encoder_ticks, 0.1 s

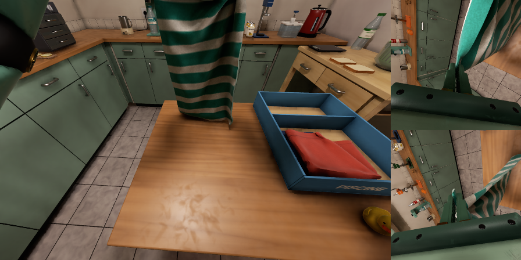R joints 141 17 -80 69 -139 113 103, 669 -104 417, 70 1 -71, -71 0 -70, 5. L joints 127 13 -53 69 105 -134 2, 672 111 414, 70 -2 -71, -71 2 -70, 4. Torso joints 165. Base. Head 3 46. Camera 231 4 396, 70 4 -72, 5 -100 0
3653,2246,1143,2829,463,3332,3219,5,3492,2193,1441,2832,3246,520,2069,4,165,0,0,2048,2082,2568

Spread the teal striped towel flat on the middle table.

3652,2247,1144,2831,462,3331,3221,4,3491,2194,1441,2835,3244,521,2069,2,165,0,0,2048,2083,2568
